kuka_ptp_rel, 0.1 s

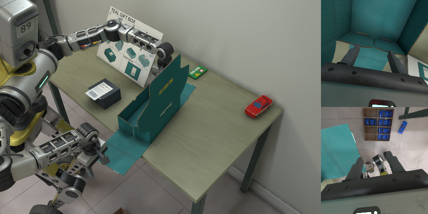R joints 112 56 -116 117 98 -78 78, 388 -232 834, 0 0 -100, -36 -93 0, 60. L joints 102 30 -105 59 103 -88 -83, 577 236 878, 1 0 -100, -94 35 -1, 72. Torso joints 287. Base. Camera 757 -821 1818, -13 69 -71, 98 18 -1

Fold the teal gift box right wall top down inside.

R: PTP_REL {A1 -1.08, A2 -0.05, A3 -0.43, A4 0.42, A5 -1.24, A6 1.11, A7 0.89}
L: PTP_REL {A1 -0.08, A2 0.06, A3 0.00, A4 0.12, A5 -0.03, A6 0.04, A7 -0.08}
L: GRIP(72.4)
